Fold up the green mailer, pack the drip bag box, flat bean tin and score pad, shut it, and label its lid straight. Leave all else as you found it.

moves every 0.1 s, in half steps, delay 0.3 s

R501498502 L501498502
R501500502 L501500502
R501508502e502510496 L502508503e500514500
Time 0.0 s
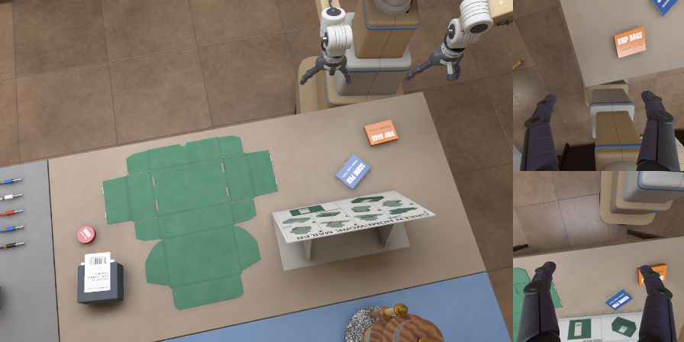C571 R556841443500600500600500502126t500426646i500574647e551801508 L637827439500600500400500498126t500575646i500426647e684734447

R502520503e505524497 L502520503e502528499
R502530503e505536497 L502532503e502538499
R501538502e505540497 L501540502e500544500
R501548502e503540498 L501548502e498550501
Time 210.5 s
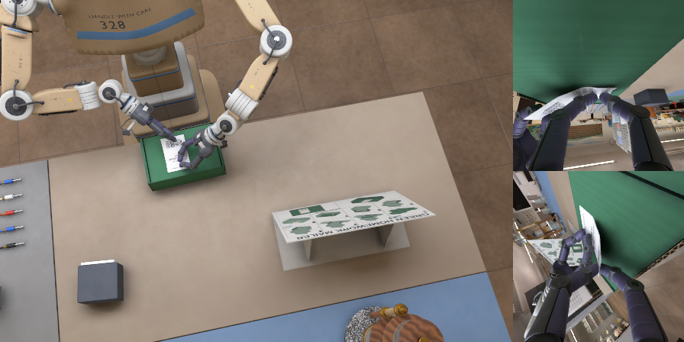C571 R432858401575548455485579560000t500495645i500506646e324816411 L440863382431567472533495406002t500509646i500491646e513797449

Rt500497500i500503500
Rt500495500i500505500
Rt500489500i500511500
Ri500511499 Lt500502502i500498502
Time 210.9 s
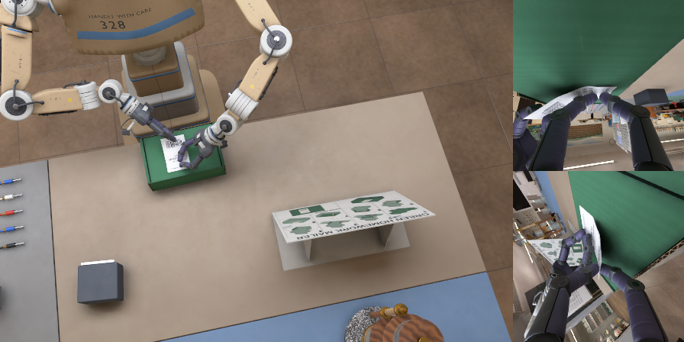C571 R431858401575548455485579560000t500494646i500507647e324816411 L440863382431567472533495406002t500509646i500491646e513797449

Ri500510499
Ri500507499 Lt500503502
Li500497501
Ri500502500
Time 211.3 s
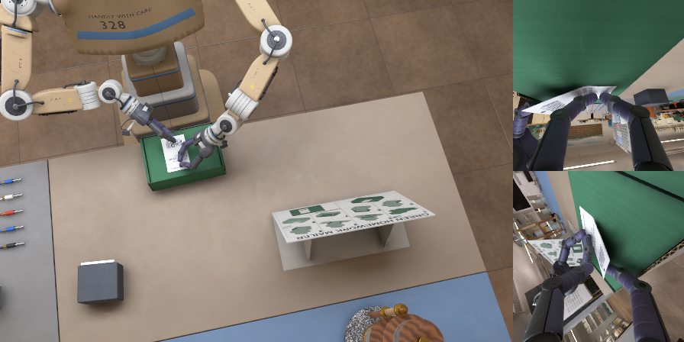C571 R431858401575548454485579560017t500483646i500517647e324816411 L440863382431567472533495406002t500509646i500491647e513797449

Ri500500499
Ri500499500 Lt500504501
Ri500498500
Ri500497500
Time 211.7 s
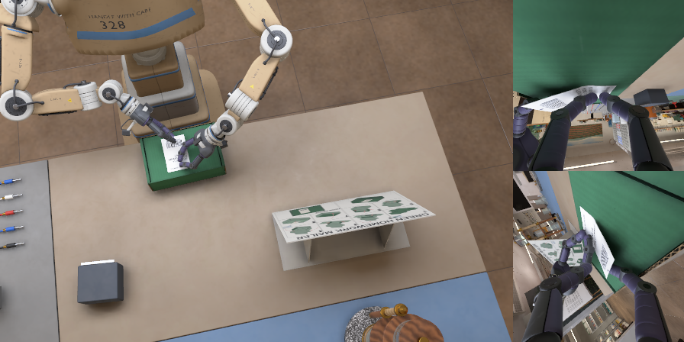C571 R431858400575548454486579560023t500482646i500522646e324816411 L440863382431567472533495406002t500509646i500491647e513797449

Ri500497500
Ri500497500
Lt500504501
Li500496501
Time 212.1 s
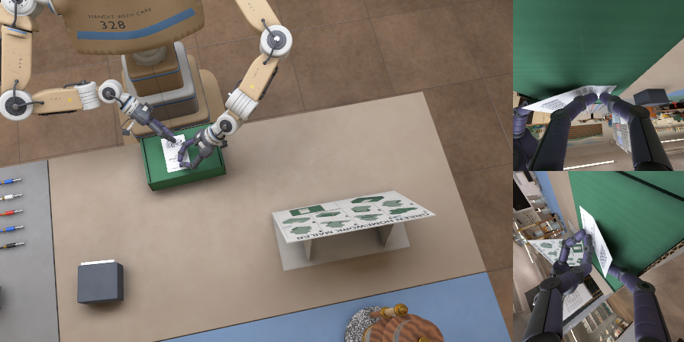C571 R431858401575548454485579560020t500482646i500519646e324816411 L440863382431567472533495406002t500510646i500491646e513797449

R499498505i500499500
R495498512 Li500496502
R494496525 Lt500504502i500496502
R492494537 Li500496502
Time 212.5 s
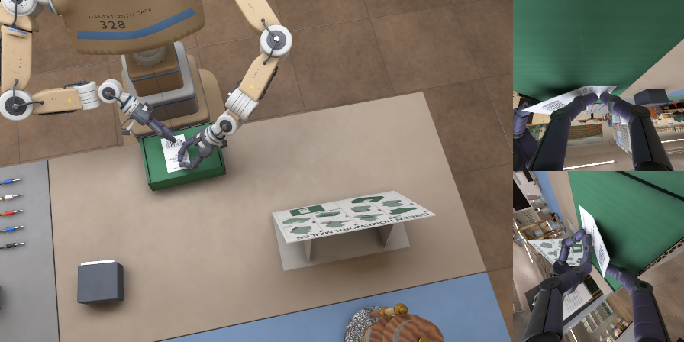C571 R431858401575548454485579560018t500482646i500517646e324816411 L440863383431567472533495406002t500510646i500491646e513797449

R490492547 Lt500502501i500500501
R489492553 Lt500496498i500509497
R490492547e504516511 Lt500490495i500519493
Lt500486493i500525489
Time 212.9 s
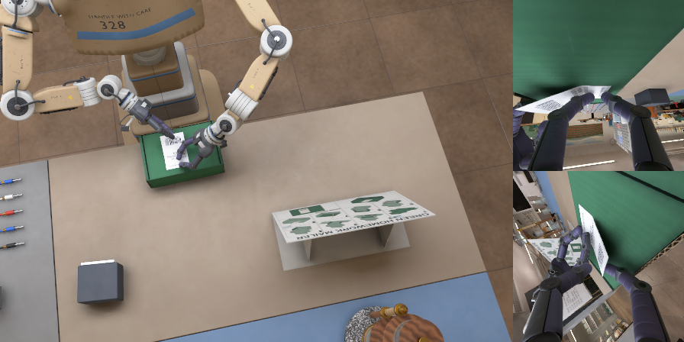C571 R430858406574548454486579559017t500482646i500516647e324819413 L439862383431567473533496406013t500513647i500483648e513796449

Ri500501500 Lt500489495i500522490
Li500515493
L504506502t500494498i500514494
Li500513495
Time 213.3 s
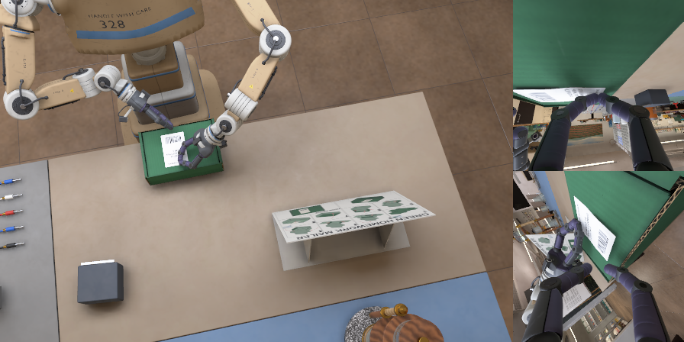C571 R429857412575548455485579560017t500482646i500516646e324821415 L440863383431567473533496406000t500506643i500494644e513797449

Lt500495498i500511495
R476490502501496495500 L504498502t500497499i500509496
R437472500504488486500 L504486502t500498499i500507497
R406466490502484483500 L494478517501502497500t500498500i500506498
